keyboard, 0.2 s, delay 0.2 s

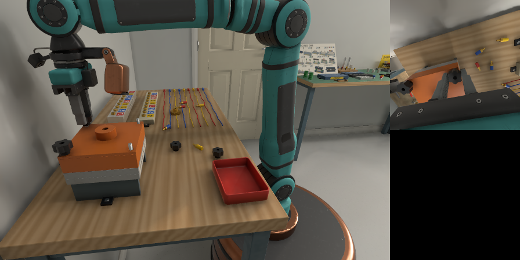R -276 203 481, 0 100 0, -7 0 100, 29. Camera 349, 0 45 89, 100 1 0

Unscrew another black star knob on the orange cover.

> e17 z11
